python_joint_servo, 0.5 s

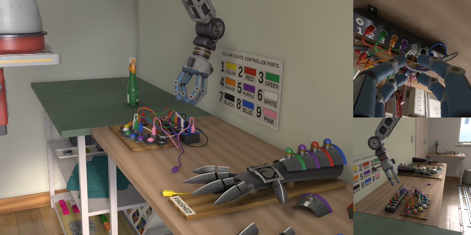R joints -15 70 73 1 59 76, 695 155 124, -37 -9 -92, 46 -88 -10, 16, tips 18 -16 146, 18 16 146, -18 17 147, -18 -17 147. Torso joints 599. Base. Camera 81 -1144 451, 39 88 -26, 92 -40 1
arm.servo_j([-0.268, 1.228, 1.273, 0.012, 1.032, 1.334])
arm.gripper.move(0.016)
arm.move_thumb(0.018, -0.016, 0.146)
arm.move_index(0.018, 0.016, 0.146)
arm.move_middle(-0.018, 0.017, 0.147)
arm.move_ring(-0.018, -0.017, 0.147)
torso.move(0.599)
base.move(0.000, 0.000, 0.000)

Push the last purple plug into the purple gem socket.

arm.servo_j([-0.249, 1.200, 1.357, -0.107, 1.095, 0.744])
arm.move_thumb(0.018, -0.016, 0.147)
arm.move_index(0.018, 0.016, 0.147)
